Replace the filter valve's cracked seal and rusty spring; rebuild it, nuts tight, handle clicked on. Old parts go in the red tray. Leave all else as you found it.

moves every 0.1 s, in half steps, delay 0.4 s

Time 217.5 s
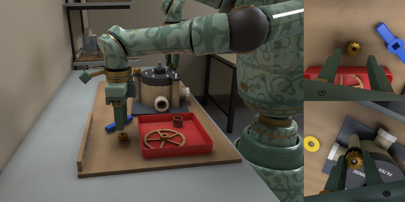C521 R519557485500600500566500425027e525480554 L478577403500600500509500600044e547513381

R500500500500606502500
R500500500500608502500
R500500500500608500500
R500500500500608500500
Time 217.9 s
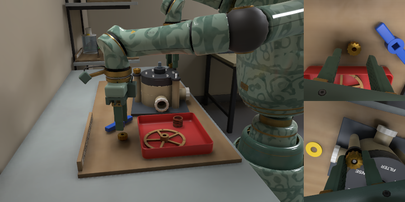C521 R519557485500600500547500412027e525481554 L478577403500600500509500600044e547513381

R500500500502608502500
R500500500502608500500
R500500500500608500500
R500498500500610500500
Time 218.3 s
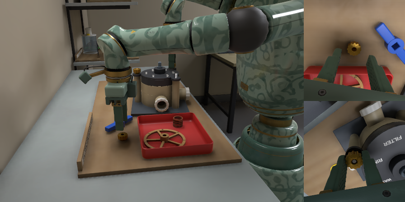C521 R519557485500600499468499405027e525483555 L478577403500600500509500600044e547513381

R500498500500610500500
R500498500500608500500
R500498500500608500500
R500498500502608502500
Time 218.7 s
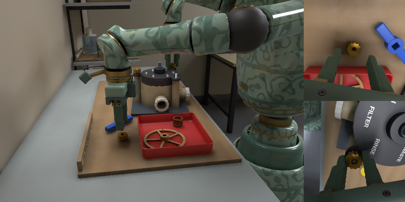C521 R519557486500600500405500469027e524487556 L478577403500600500509500600044e547513381

R500498500502608502500
R500498500500610502500
R498498500500610502500
R498498500500608502500
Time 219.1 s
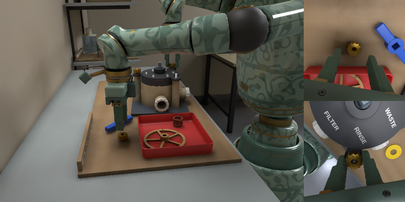C521 R519557486500600500412500548027e523490556 L478577403500600500509500600044e547513381

R498498500500608502500
R498498500500608502500
R498498500502608502500
R498498500502608502500
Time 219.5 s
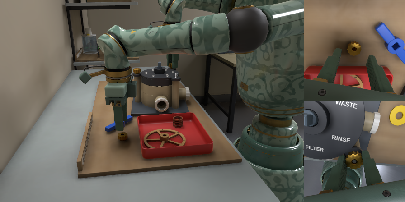C521 R519557486500600500466500594027e523493557 L478577403500600500509500600044e547513381

R498498500502610502500
R498498500500610500500
R498498500500608500500
R498498500500608500500
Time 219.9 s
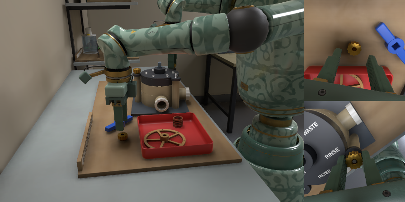C521 R519557486500600500546500589027e522498557 L478577403500600500509500600044e547513381

R498498500500608500500
R500498500500602500500
R500498500500564500500
hold
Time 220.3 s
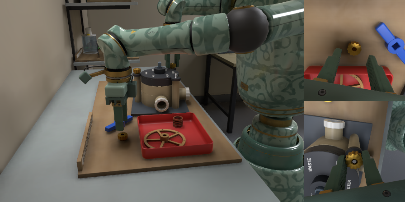C521 R519557486500600500596500527027e522504557 L478577403500600500509500600044e547513381

hold
hold
R500498500500500500511 L502508502
L502520502
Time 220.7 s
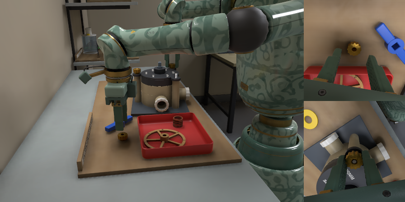C521 R519558486500600500595500468027e522509557 L478577403500600500509500600044e547513381

L502534502
R502498502500490500500 L502542502
R502500502500454500500 L502536500
R500500500500414500500 L500522500
